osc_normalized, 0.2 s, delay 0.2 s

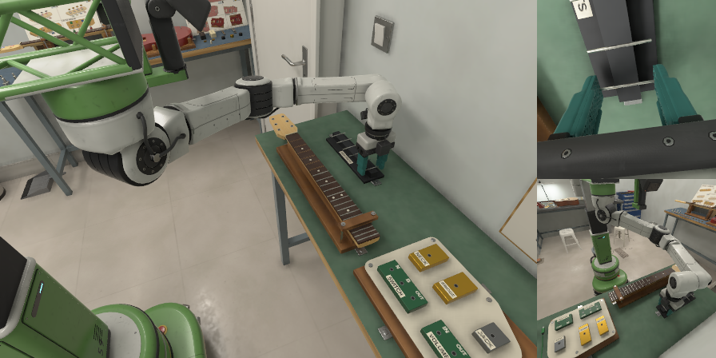R 918 97 37, 0 0 -100, 100 3 0, 55. Base. Camera 464 -490 662, 16 72 -68, 95 -30 -9

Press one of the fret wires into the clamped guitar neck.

[-0.046, 0.007, 0.143, 0.000, 0.000, 0.000, 0.06, 0.000, 0.000, 0.000]
